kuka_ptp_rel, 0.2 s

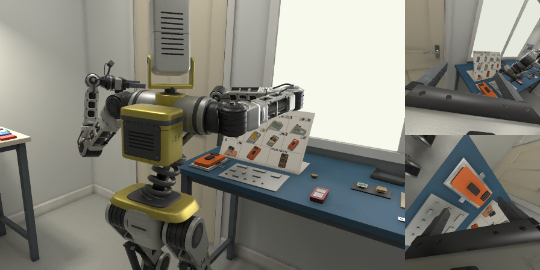R joints 101 30 -92 126 -100 78 -41, 368 -26 158, 32 19 -93, 59 72 35, 110. L joints 7 41 63 130 -70 87 -13, 318 342 362, 77 -64 -7, -64 -77 -1, 110. Torso joints 409. Base. Camera -806 -523 500, 87 41 -26, 44 -90 4

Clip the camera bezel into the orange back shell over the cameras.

R: PTP_REL {A1 0.23, A2 0.72, A3 0.38, A4 1.88, A5 -0.79, A6 0.10, A7 2.47}
L: PTP_REL {A1 0.00, A2 0.01, A3 0.04, A4 0.05, A5 0.03, A6 0.00, A7 0.05}
